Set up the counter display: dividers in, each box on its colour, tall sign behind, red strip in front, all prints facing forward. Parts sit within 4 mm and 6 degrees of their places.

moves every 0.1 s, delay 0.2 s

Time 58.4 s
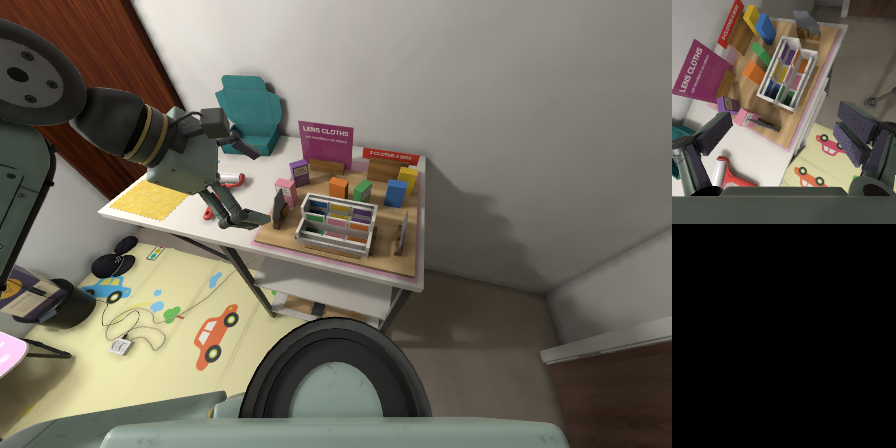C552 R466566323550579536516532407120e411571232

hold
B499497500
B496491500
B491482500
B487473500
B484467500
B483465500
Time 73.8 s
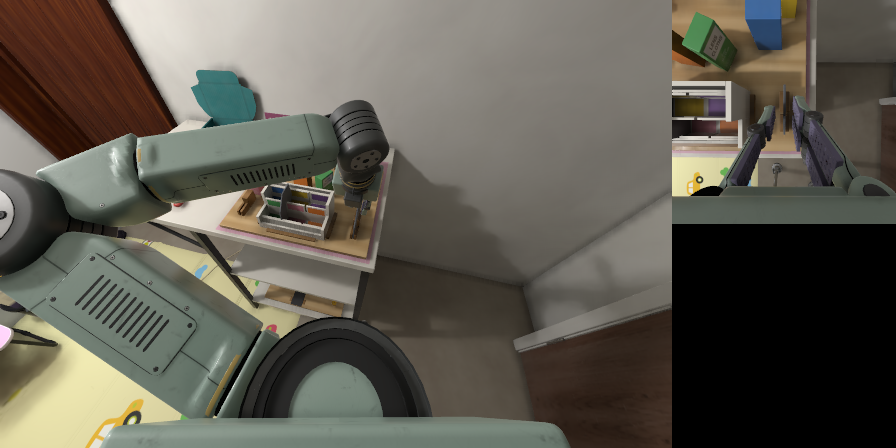C552 R512599344510591540597501475022e423547285

R501507501
hold
hold
R500500500500500500478
hold
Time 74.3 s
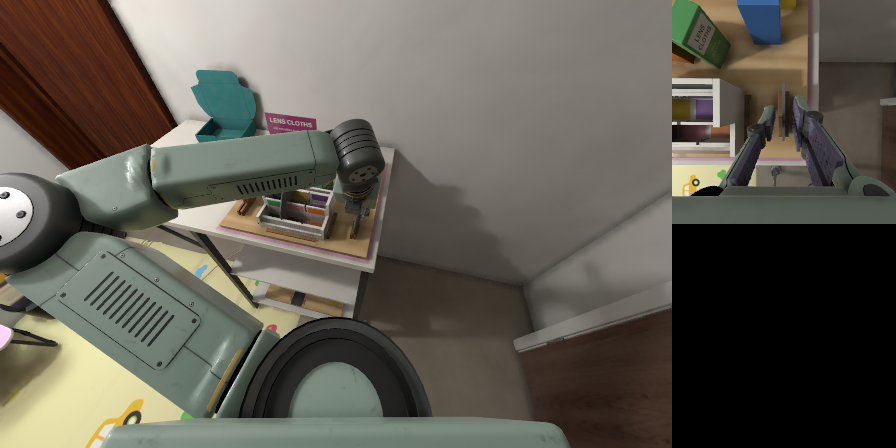C552 R513604345510591540597500475022e423549286

hold
hold
hold
hold
hold
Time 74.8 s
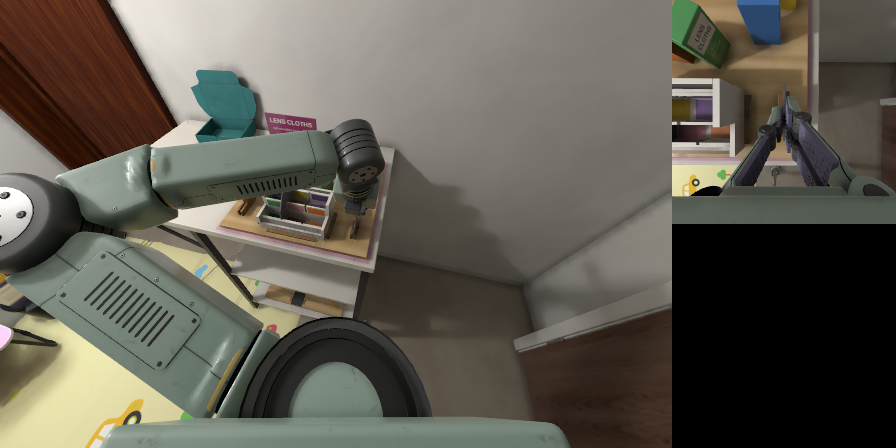C552 R513604345510591540597500475003e423549286

hold
hold
hold
R500496500
R500490500
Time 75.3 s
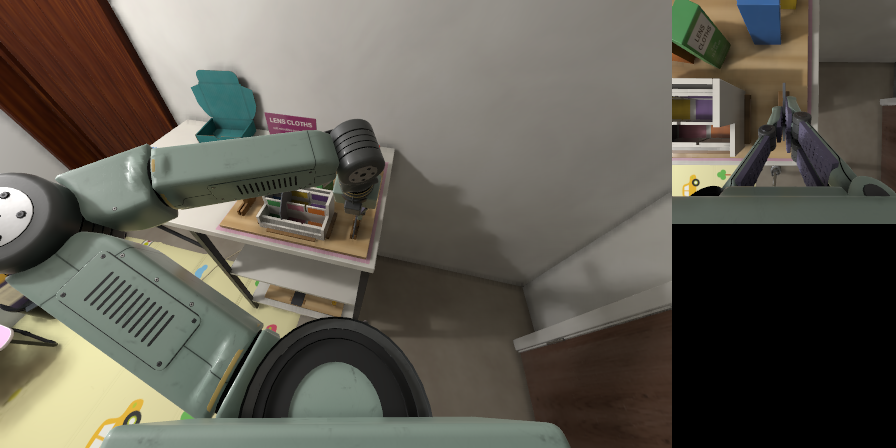C552 R513604345510591540597500475002e423549286

R499482500
R498475501
R494468502
R488465502
R479464503
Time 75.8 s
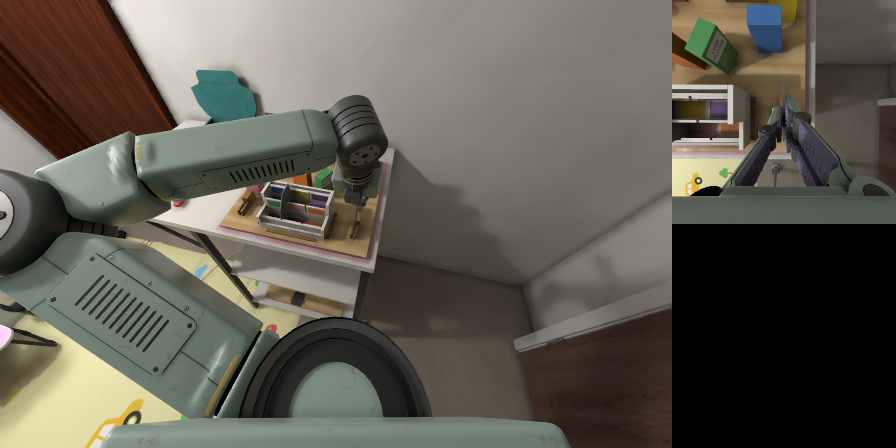C552 R512593345510591541597500475002e423545284

R473465505
R467469506
R464475506
R463483506
R465491506
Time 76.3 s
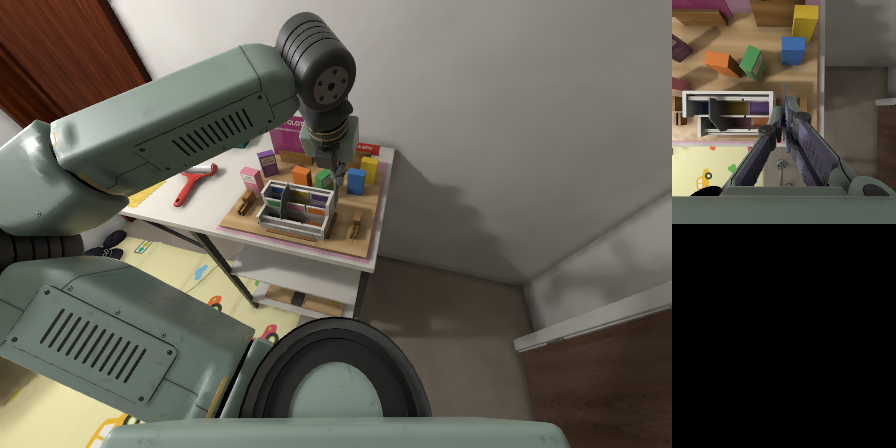C552 R496575348511591540597500475002e419546274

R469501506
R474511505
R481519503
R487523502e493520494
R493527501
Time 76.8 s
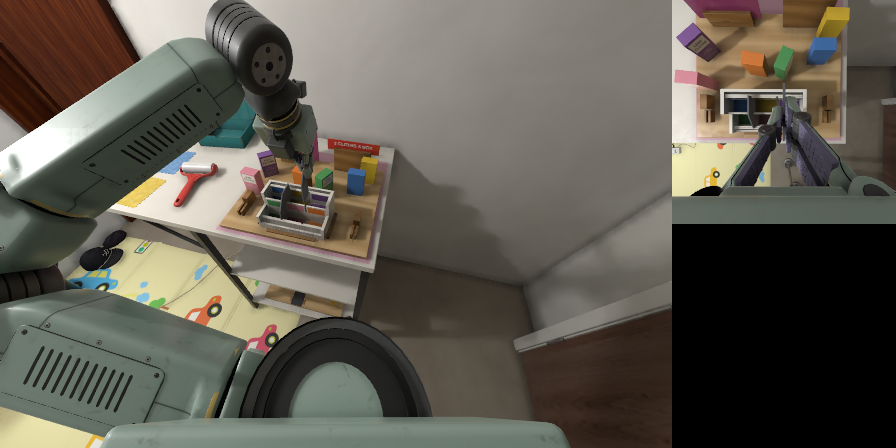C552 R482576350511591540597500475002e415552267

R497529500
R500524500
R500516500
R500507500
hold
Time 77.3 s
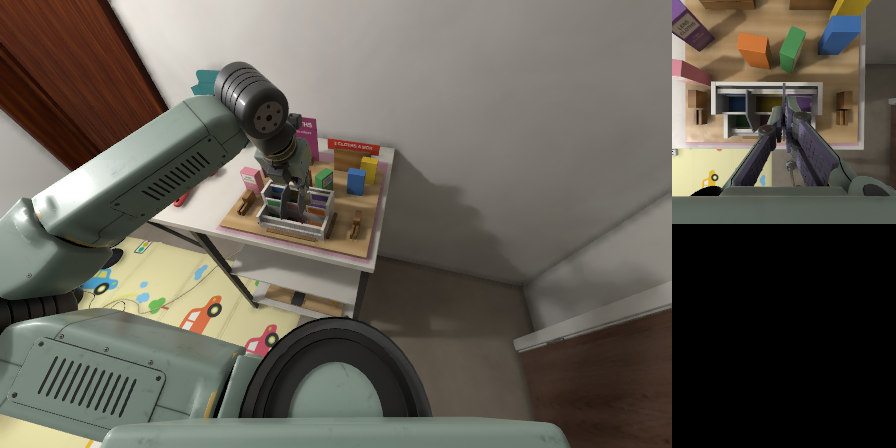C552 R479589351510591540597500475002e412561265

R500500500500501500500
R500500500
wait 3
R500501500
R501503501
R501504501500499499500
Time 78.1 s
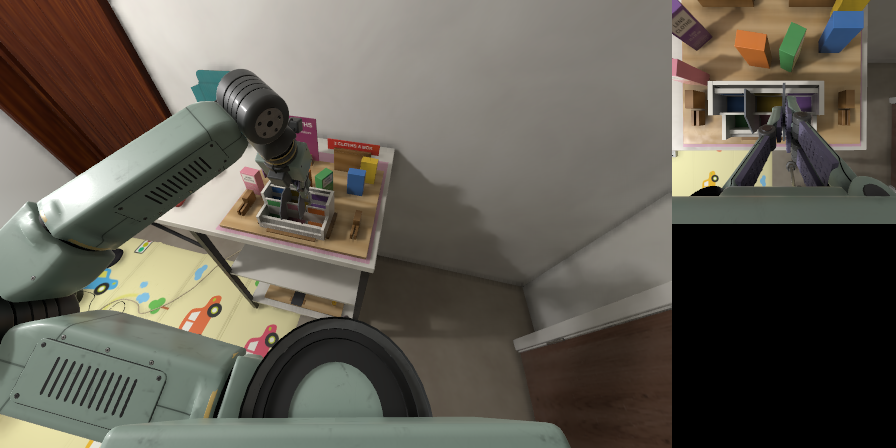C552 R479591351511591540597500474002e412562265

R500504501
R500505500
R500506500
R500506500
R500506500
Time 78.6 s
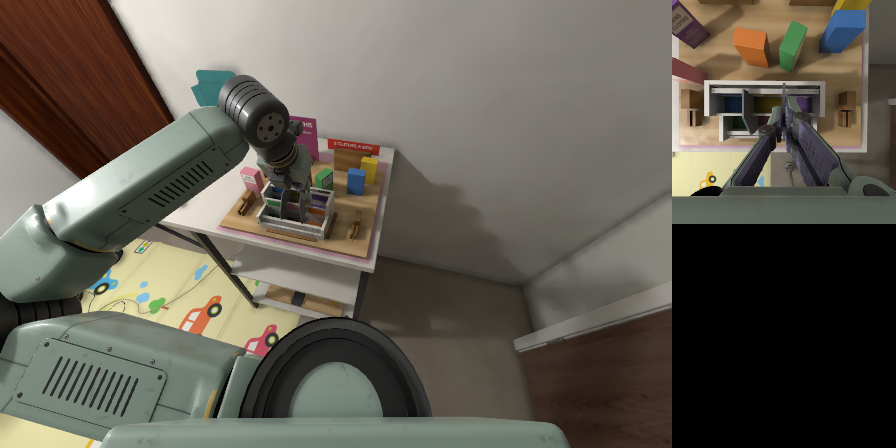C552 R479593351511591540597499475002e412564265

R500506500
R500505500
R500503500
hold
hold
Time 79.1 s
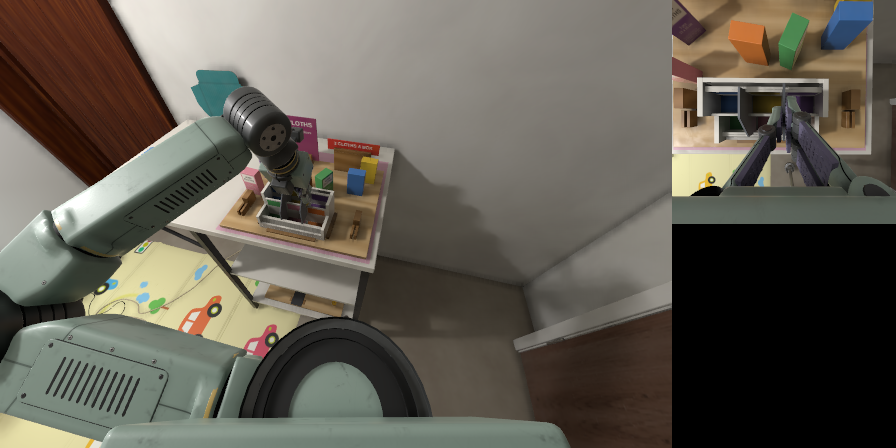C552 R479596351511591540597499475002e411565264

R500502500
R500503500
R500505500
R500507500
R500509500
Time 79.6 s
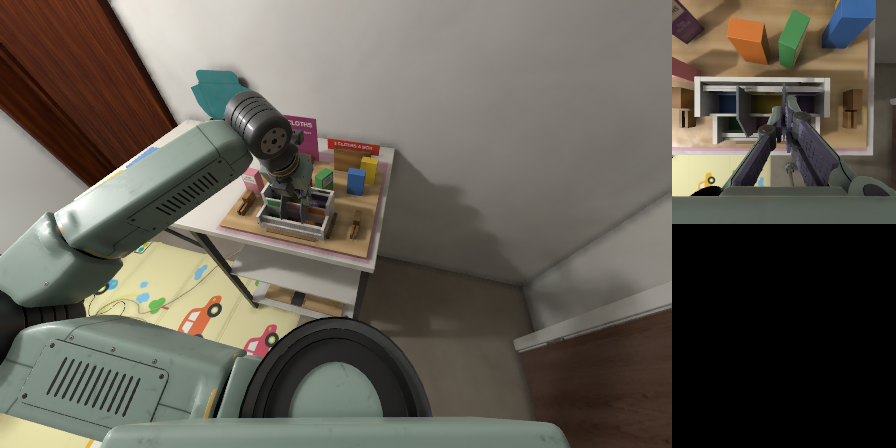C552 R479597351511591540597499475002e411565264

R500510500
R500508500
R500505500
R500502500
R500501500
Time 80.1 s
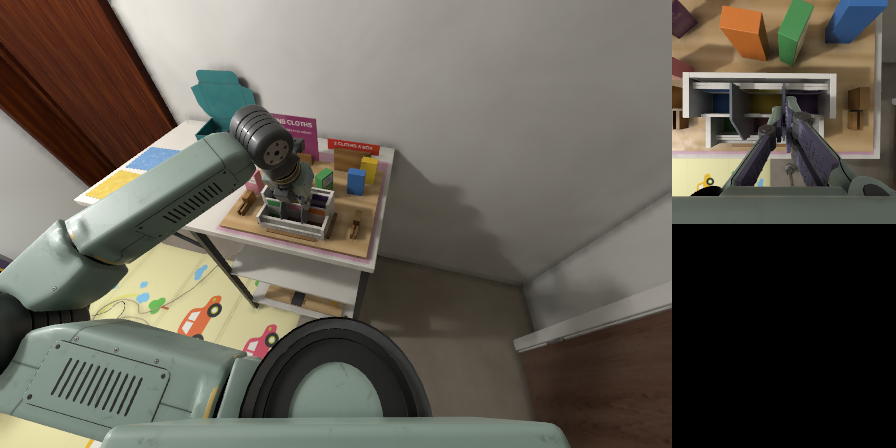C552 R479602351511591540597499475002e411568264

hold
hold
R500500500500500500512
hold
hold
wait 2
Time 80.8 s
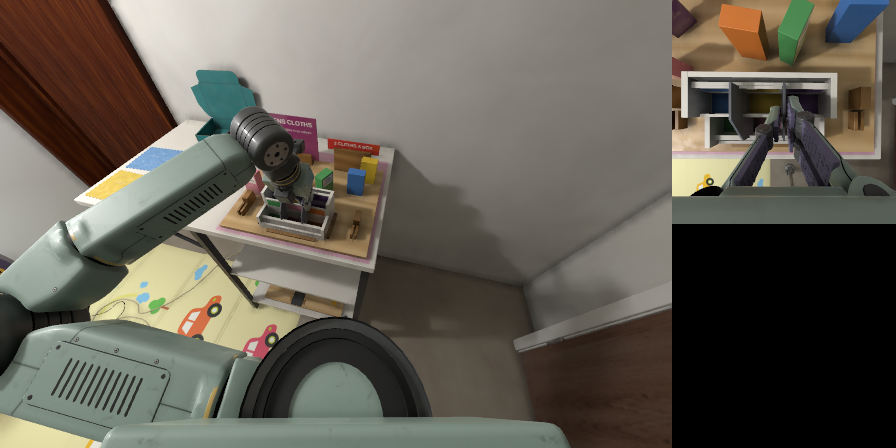C552 R479602351511591540597499475016e411568264

hold
R500497499
R500492499
R500483500500501501500
R501474502498502501500
R504473508495505501523
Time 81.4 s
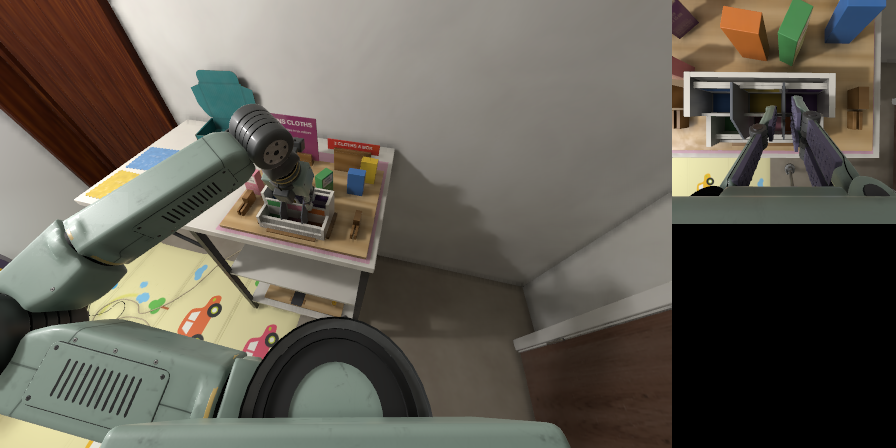C552 R479600351511591541597499475018e411567264

R508478519492509503500
R512486530488513505500
R516493540484516507500
R518500545484517508500
R517505543486517509500
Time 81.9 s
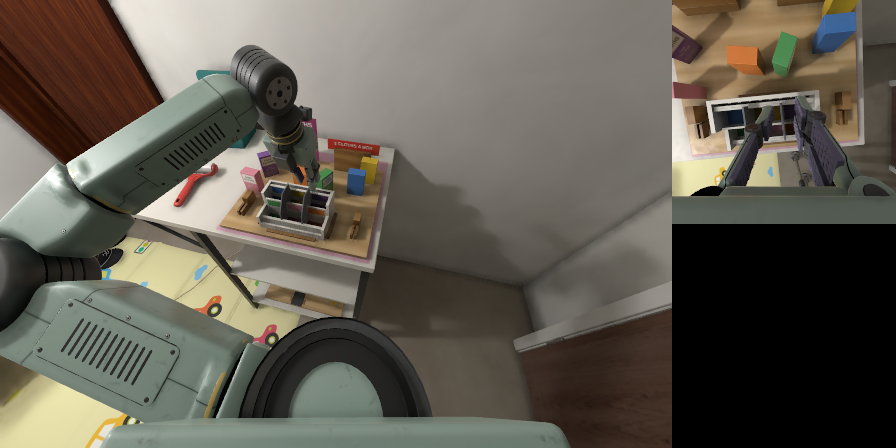C552 R483588361511596524591500460035e421554286

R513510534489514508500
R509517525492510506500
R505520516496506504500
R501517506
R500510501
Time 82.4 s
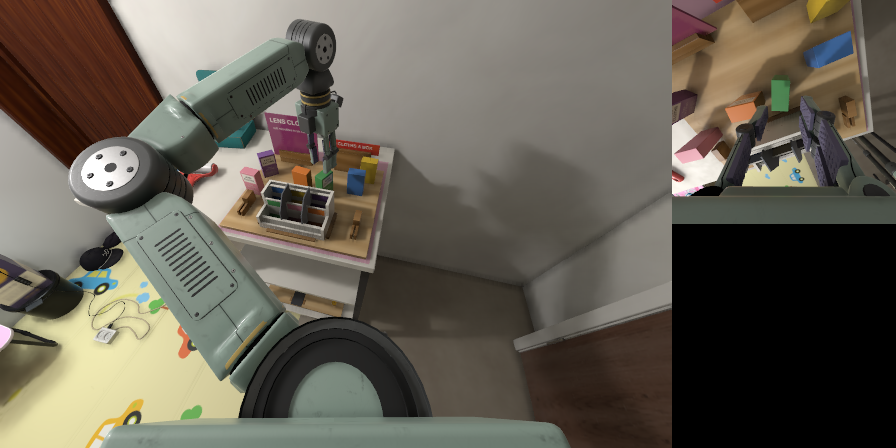C552 R490592378502600501579499439041e436551307

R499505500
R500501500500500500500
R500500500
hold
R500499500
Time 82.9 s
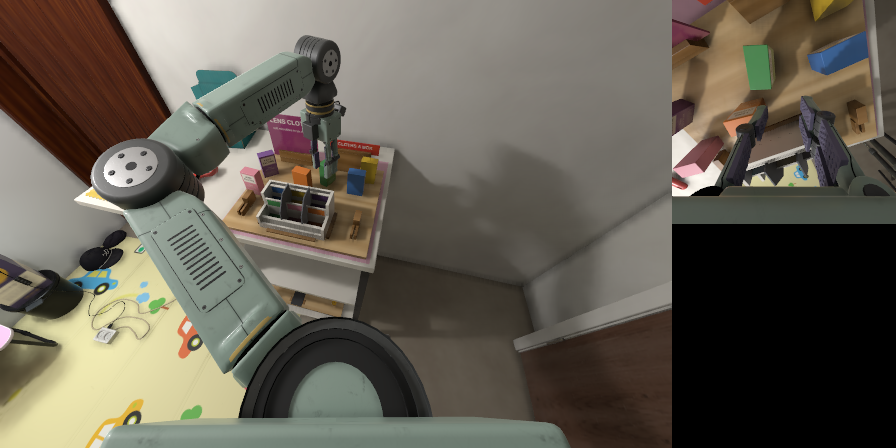C552 R491597380501600499578499437041e437553309

R500498500
R500496504
R501494510500499501500
R503495517
R503497523500498500500
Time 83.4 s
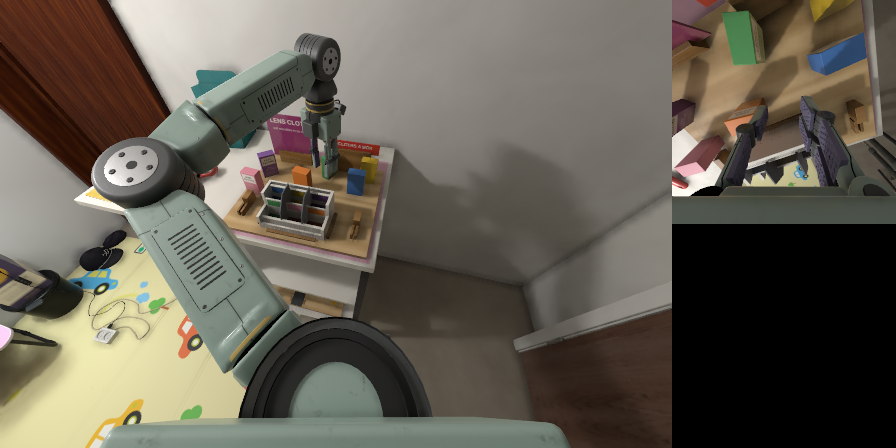C552 R491596381501600500578499437041e439553311

R503500526500498500500
R503504524500498500500
R503506516
R502506509501499500500
hold
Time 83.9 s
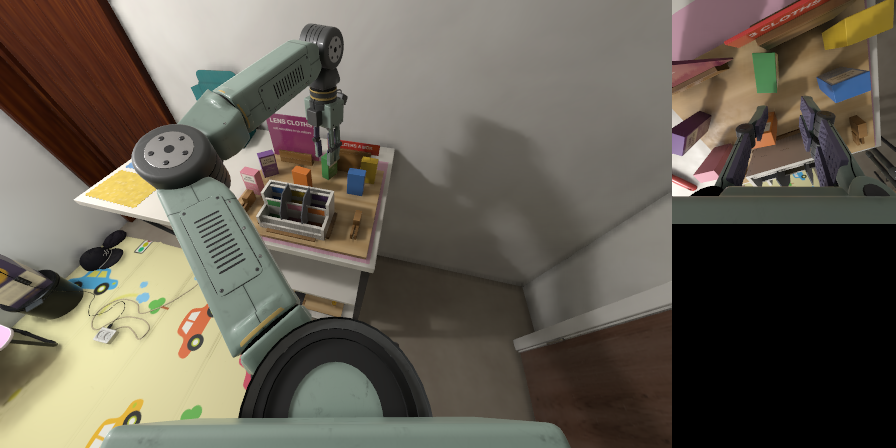C552 R492595393500600499580499440041e447553318

hold
R500500500
hold
hold
R500500504
R501500509
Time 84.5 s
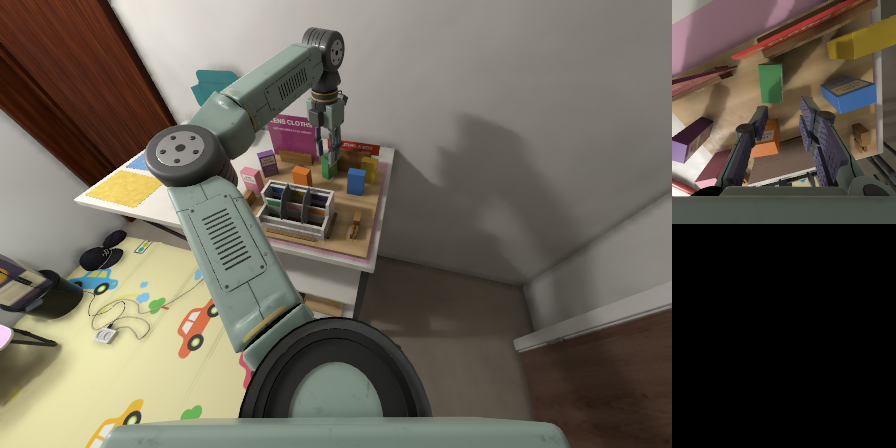C552 R493597394500600499580500440041e448554318

R503500515
R503500518
R502501515501499500500
R501501511
hold
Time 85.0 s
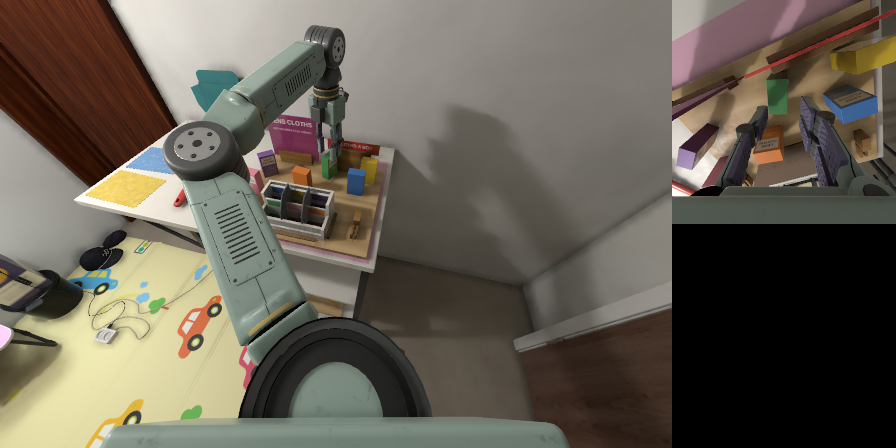C552 R493596400500600499580499440041e453554322

hold
hold
R500502500
R500506500
R500513500
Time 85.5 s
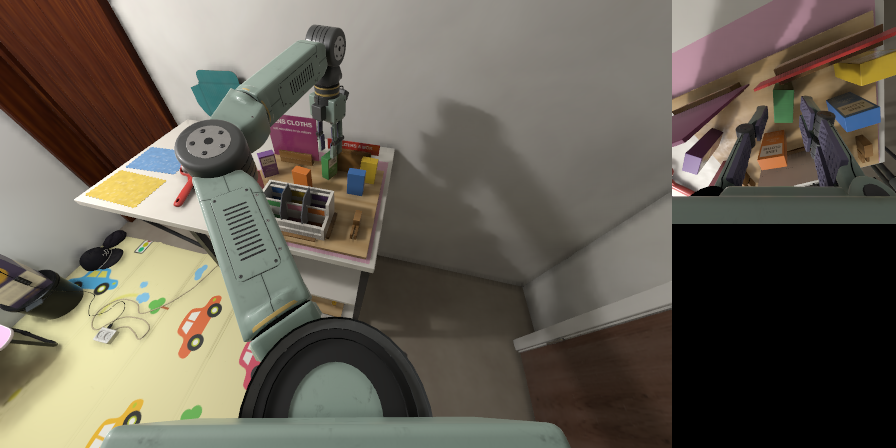C552 R494597403500600500581500441041e455554323

R500517500
R500515500
R500510500
R500505500
hold
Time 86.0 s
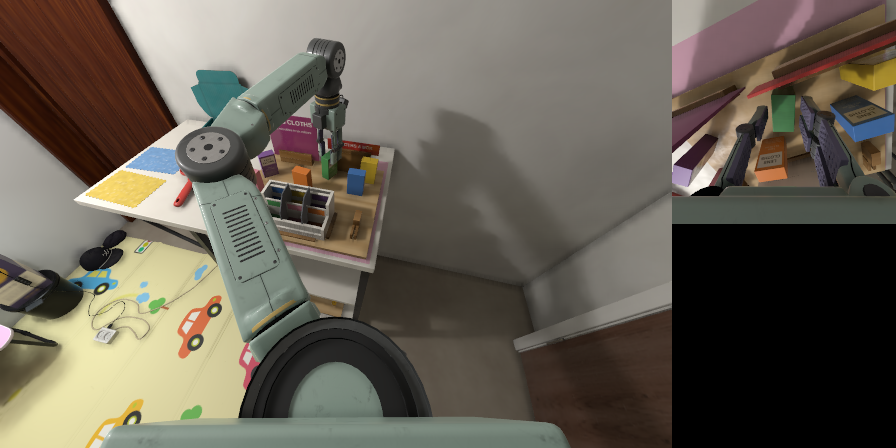C552 R494603403500600500581500441041e453557323

hold
R500499500499500500484
hold
R500500500
hold
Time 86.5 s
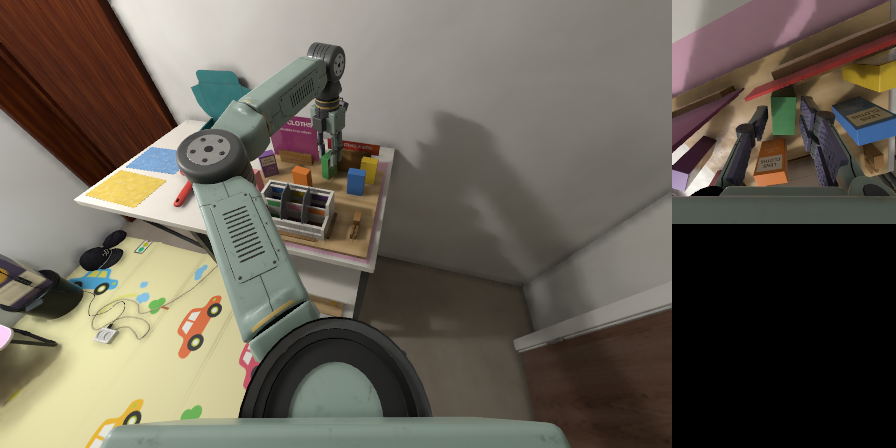C552 R494604403500600500581500441040e453558324

hold
hold
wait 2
R500494500
R499485499
R497473495501503500500
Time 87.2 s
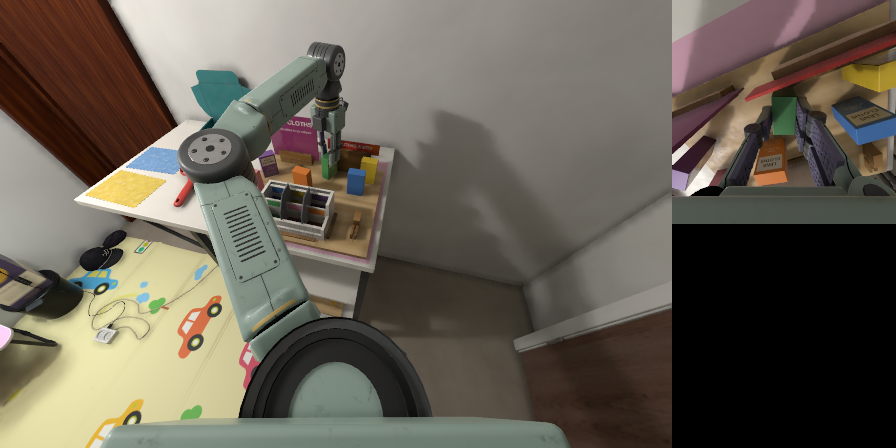C552 R494604403500600499581499441027e454558324

R493463490501507500500
R487458483500512500500
R482458477499517500500
R479459471499520500500
R476462467500522500500
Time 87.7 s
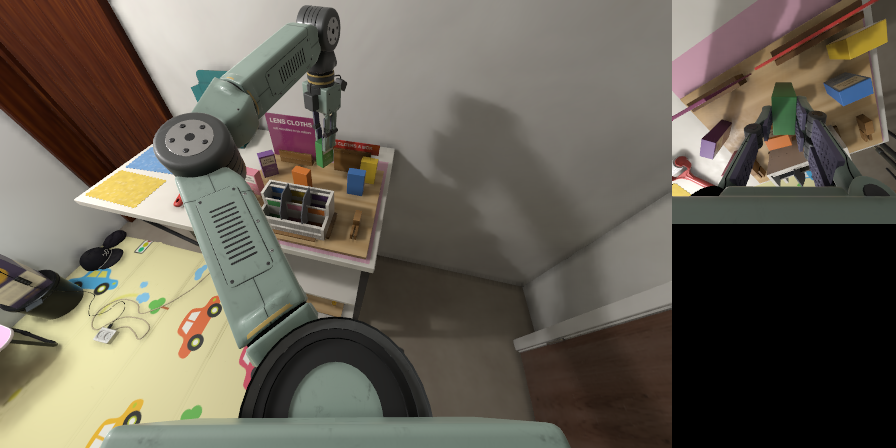C552 R488584396500600500569500428027e450548318

R474466464500525500500
R472471461499526500500e474495473
R471478460499527500500e474493468
R469485459499528500500e473490461
R468492457499529500500e472495459
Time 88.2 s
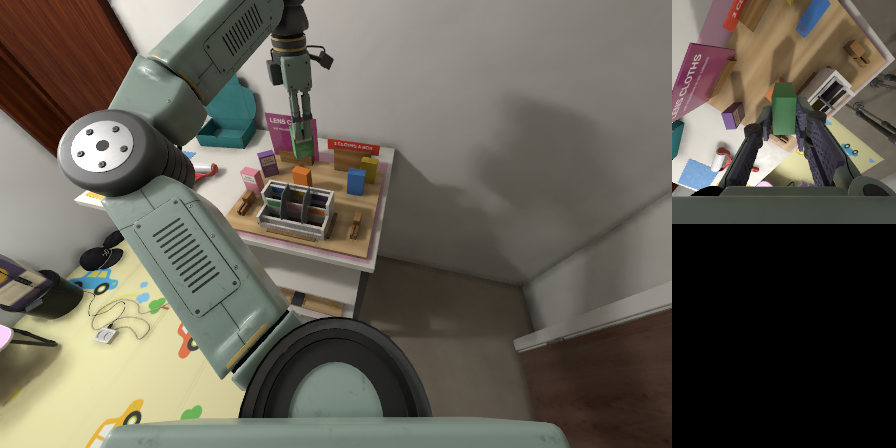C552 R476568379500600500536500407027e439543306

R470500459499528500500e474497458
R474508465499525500500e478502462
R479513471499520500500e481509470
R485520479499514500500e486505474
R490524486499509500500e490503479
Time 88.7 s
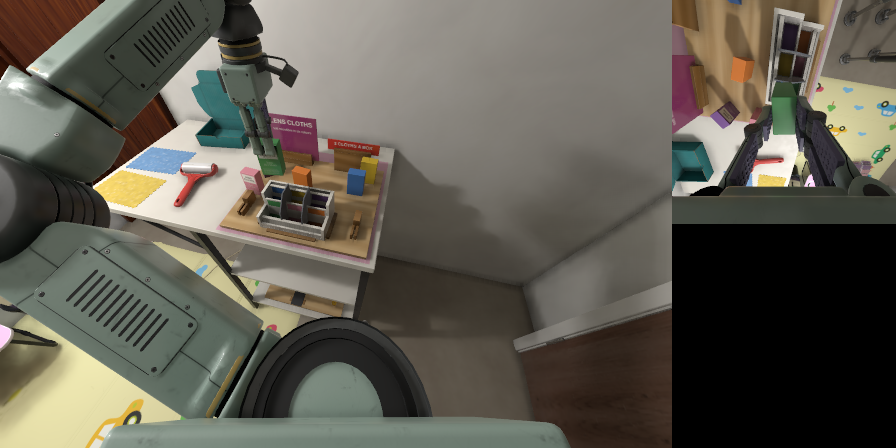C552 R460568356500600500484500401027e423542282

R495520493499505500500e494505489
R498515498
R499508500
hold
hold
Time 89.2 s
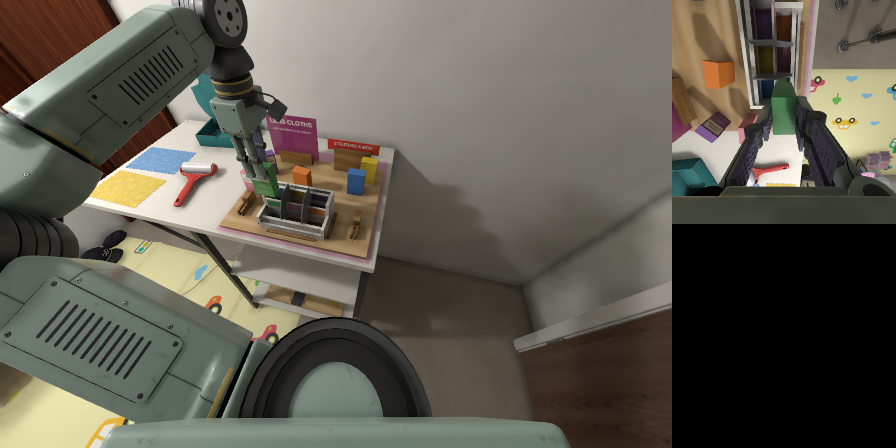C552 R457577352500600500475500403027e420544275

hold
R501501500
R500503500
R500510500500500501500
R500518500
R500526500
R500530500
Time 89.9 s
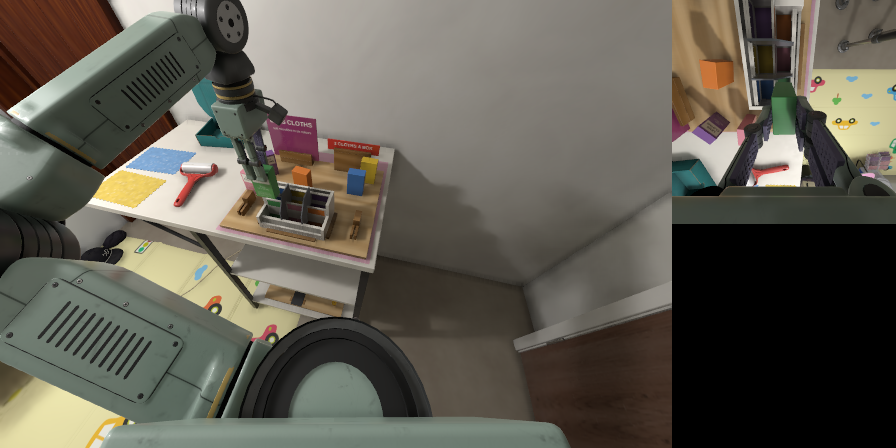C552 R457579353499600500475499403027e420545275

R500532500
R500530501
R500527501
R500521501
R500514500
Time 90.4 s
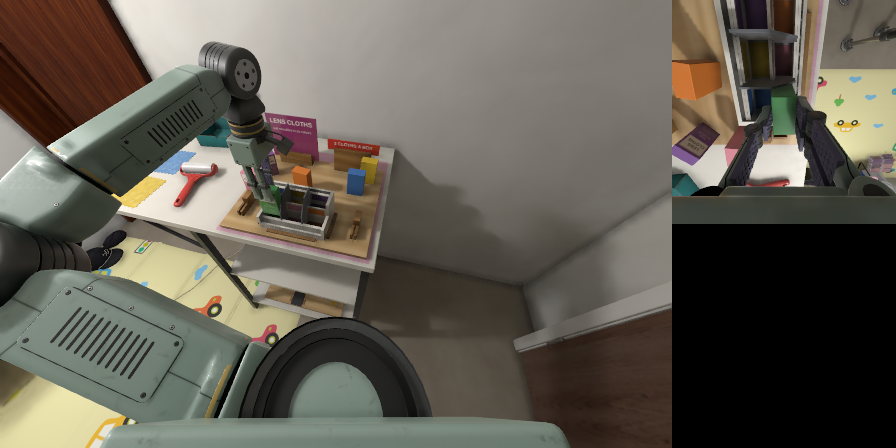C552 R457597353499600499475499403027e416554275

R500507500
R500503500
hold
R500500500
hold
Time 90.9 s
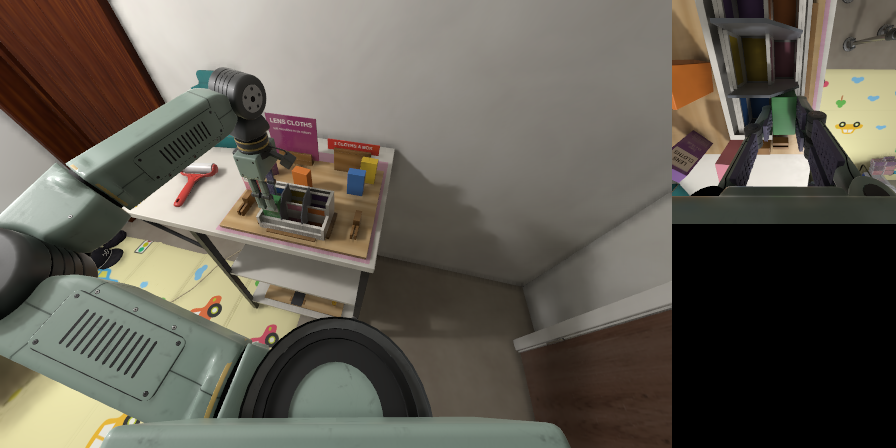C552 R457602353499600500475499403027e416556275

R500500500499500500508
hold
hold
hold
R500499500
R500494500
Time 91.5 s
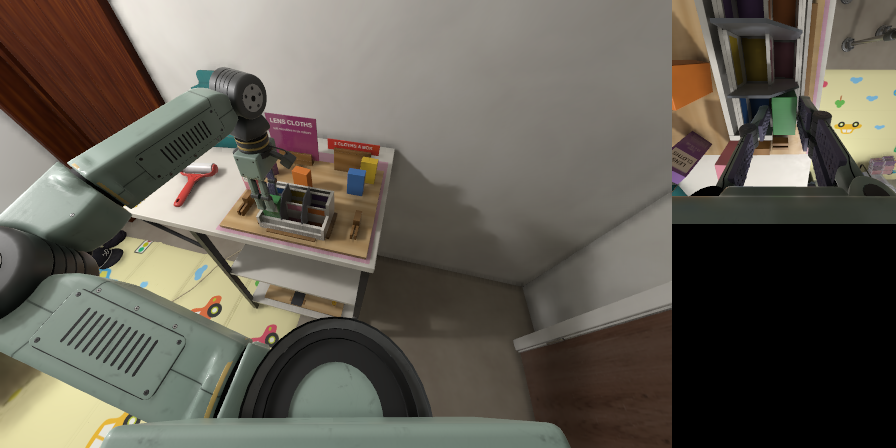C552 R457602353499600499475498403035e416556275

R500487500
R499476501
R498468504500501500506
R493469510
R488474518500502500500
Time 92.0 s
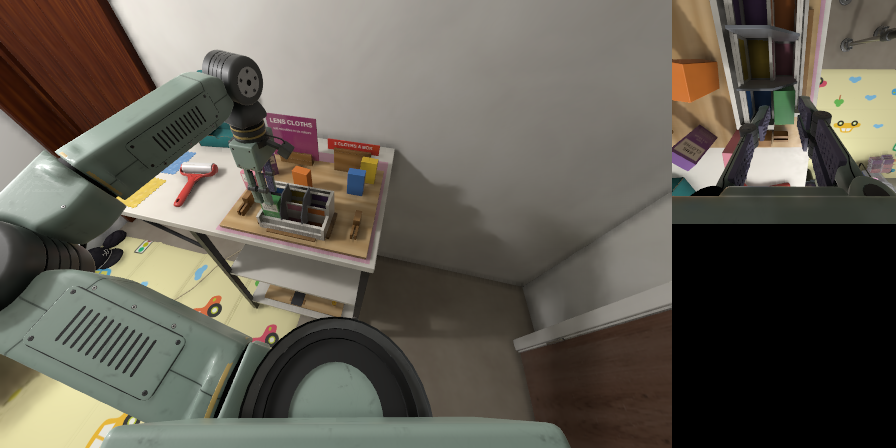C552 R457595353499600499475499403035e417554275

R481483528501503500500
R475491536501503500500
R472498540500504500500
R471502542500504500500
R475508536501503500500
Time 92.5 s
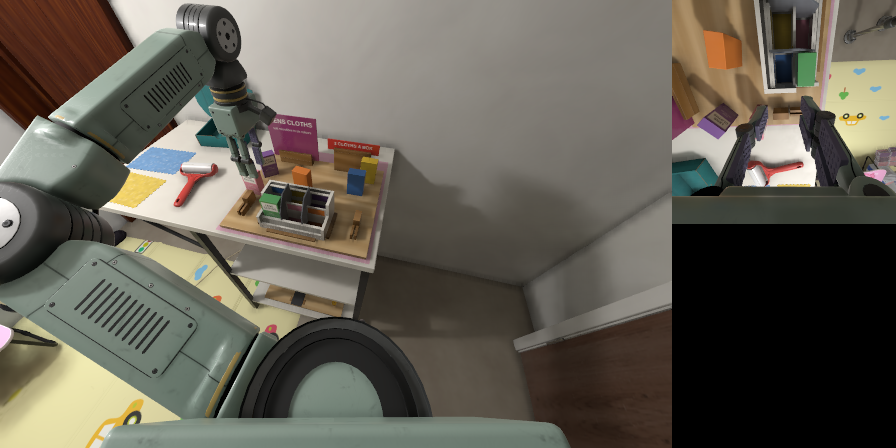C552 R447584367500600499470499405041e421549283

R479513529501503501500
R486520519501502501500
R493525511
R497522505
R499515502
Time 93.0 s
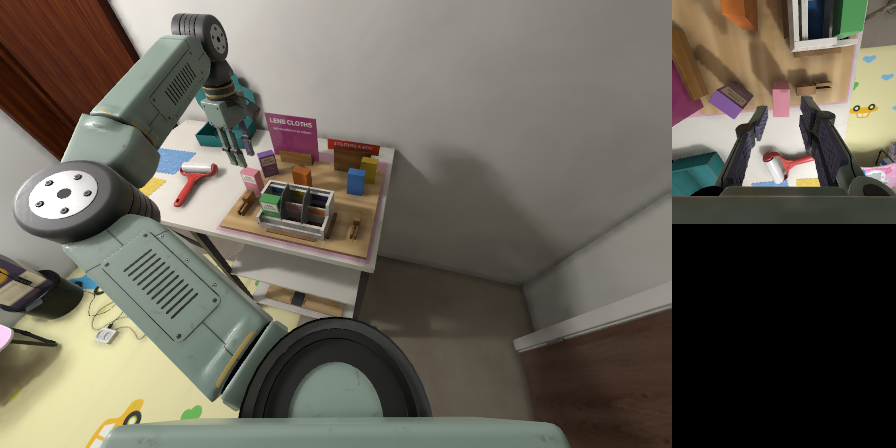C552 R436592383500600499465499406041e427554296

R500508500
hold
hold
hold
R499503500
R499507500
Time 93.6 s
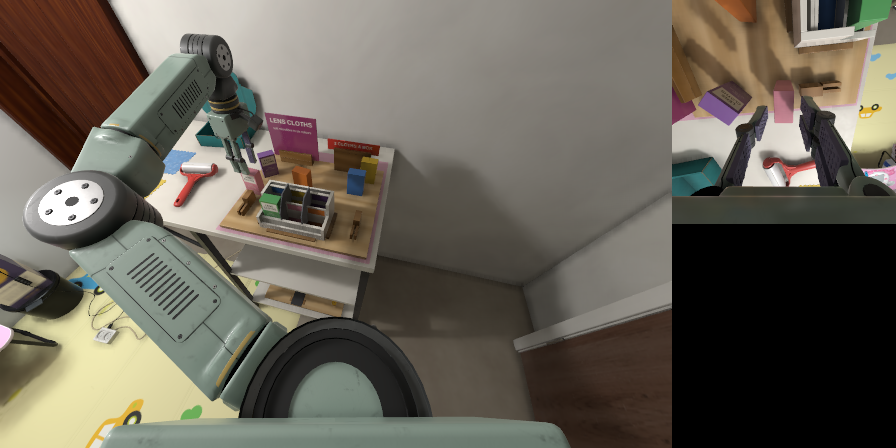C552 R436597383500600500465499406041e426556296

R500513500
R500517500
R500515500
R499509500501501500500
R499504500
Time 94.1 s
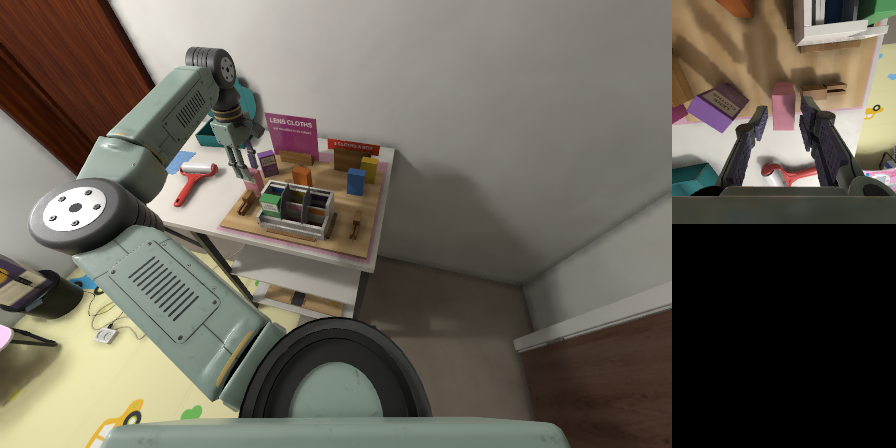C552 R436603383500600500465499406041e425559296

hold
hold
R501500500500500500484
hold
hold
hold
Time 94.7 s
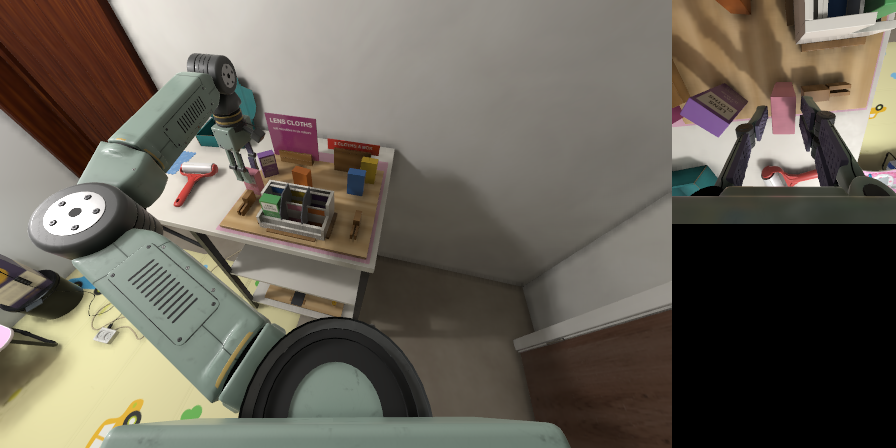C552 R436604383500600500465500407040e424560295

hold
hold
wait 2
R500494500
R500486500
R500475500
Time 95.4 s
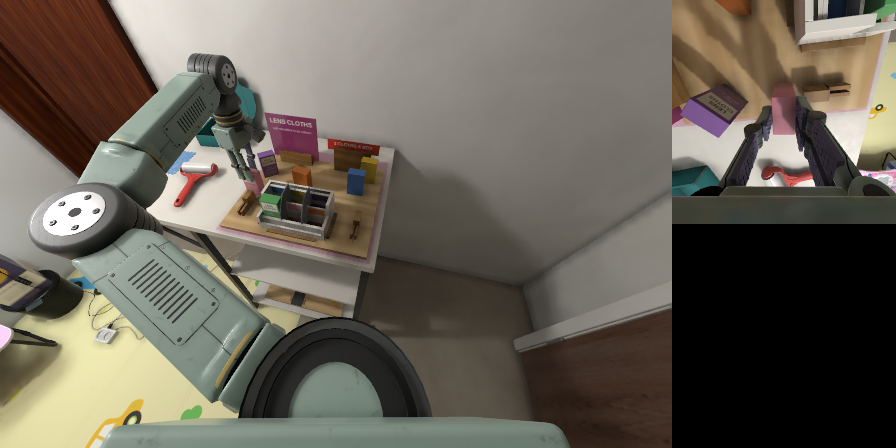C552 R436604383500600500465500406027e424560295

R500465500
R501460499
R503460496500499500500
R508466492
R514471487500499500500
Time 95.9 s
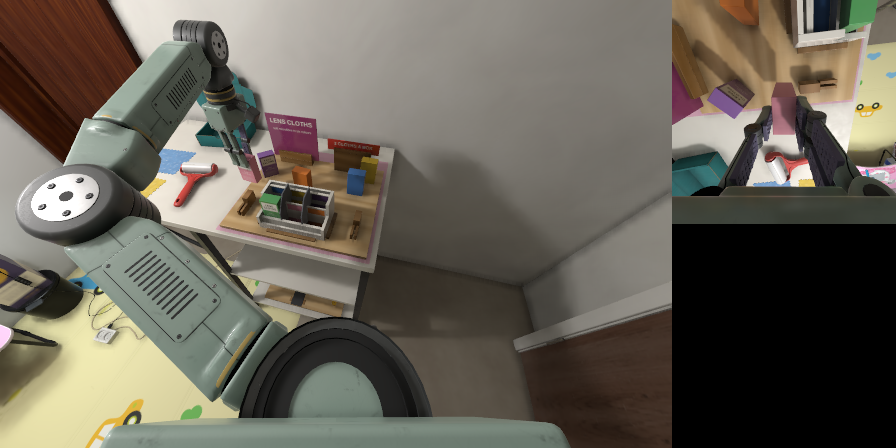C552 R436587383500600500465500406027e428550296

R520477481499498500500
R525483475
R531491469500498500500
R535496465500497499500
R536499464500496499500
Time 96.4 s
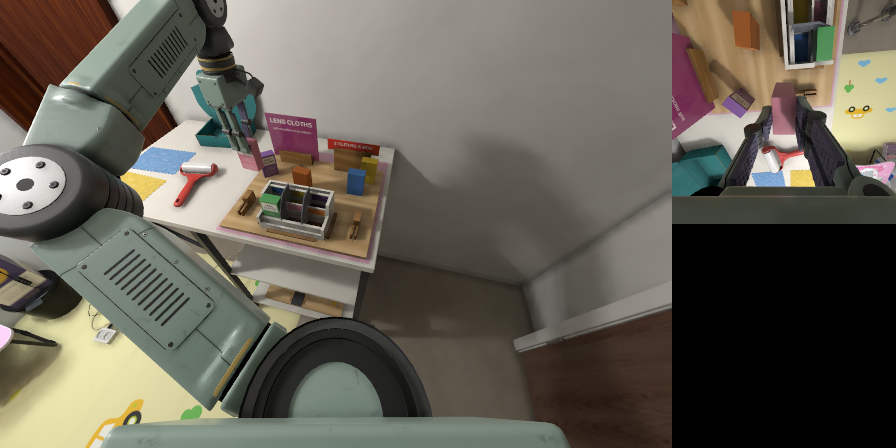C552 R446574373499600500467500405027e426544289

R537501464499497499500
R533503468499497499500
R527504474
R522506479499498499500
R516507485
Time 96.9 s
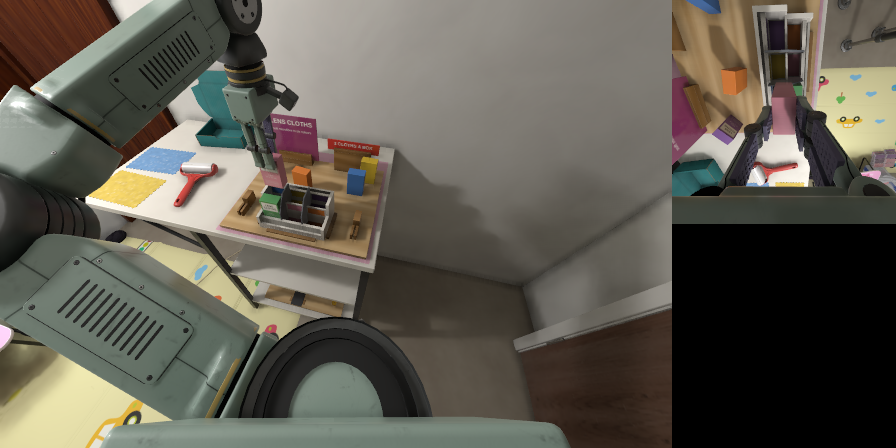C552 R463574356499600501472501404027e423543281

R509506491
R504505496
R502503499
R501501500
hold
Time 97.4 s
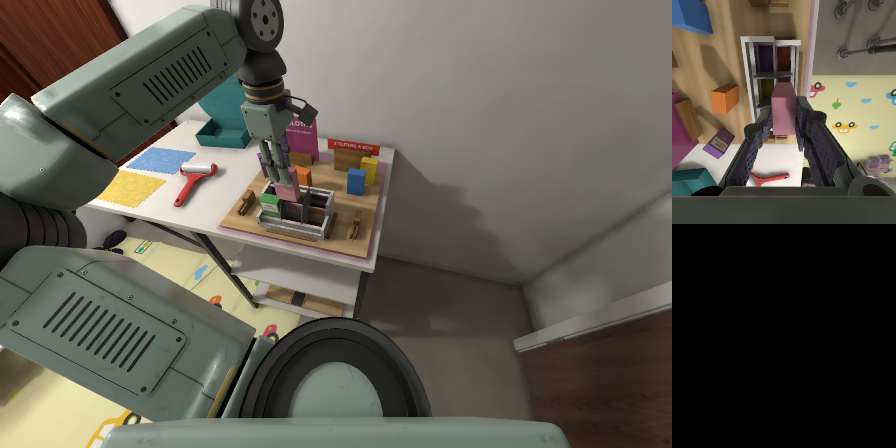C552 R471577349500600500474500403027e421543278

hold
R500501500
R500503500500499501500
R500509500
R500517500500500501500
R500525500
